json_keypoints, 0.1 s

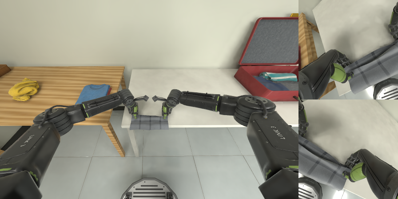R 533 -103 21, -32 7 -94, 95 1 -32, 21, tips 16 28 125, 21 64 125, 4 64 125, -12 65 121, -27 66 109. L 533 92 23, -32 -7 -94, -95 -1 33, 22, tips 15 -28 124, 21 -64 125, 4 -65 126, -12 -65 121, -28 -66 110. Base. Head 0 46. Camera 105 0 626, 69 0 -72, 0 -100 0
{"right": {"points": [571.6, -111.9, 134.5, 513.2, -103.2, 28.1, 552.0, -102.9, 14.7], "thumb": [15.6, 28.2, 124.8], "index": [20.9, 64.2, 125.5], "middle": [4.0, 64.3, 125.3], "ring": [-12.5, 64.7, 121.2], "little": [-27.3, 65.9, 109.2]}, "left": {"points": [571.9, 100.4, 136.6, 513.2, 91.8, 30.2, 552.6, 92.1, 16.6], "thumb": [14.6, -27.8, 124.3], "index": [20.7, -64.3, 125.3], "middle": [4.3, -64.7, 125.5], "ring": [-12.3, -64.7, 121.3], "little": [-27.8, -66.5, 109.5]}, "base": [0.0, 0.0, 0.000], "head": [0.001, 0.801]}

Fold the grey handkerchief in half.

{"right": {"points": [571.0, -112.3, 137.2, 512.5, -103.1, 30.2, 557.5, -103.1, 16.0], "thumb": [14.6, 25.2, 124.8], "index": [20.9, 68.2, 125.5], "middle": [4.0, 68.3, 125.3], "ring": [-12.5, 68.7, 121.2], "little": [-27.3, 70.9, 109.2]}, "left": {"points": [570.4, 100.0, 138.3, 511.6, 91.9, 31.3, 557.0, 91.9, 17.0], "thumb": [14.8, -25.5, 124.2], "index": [20.8, -67.7, 125.0], "middle": [4.2, -68.5, 125.1], "ring": [-12.4, -68.3, 121.3], "little": [-27.8, -70.8, 109.5]}, "base": [0.1, 0.1, 0.000], "head": [0.001, 0.799]}
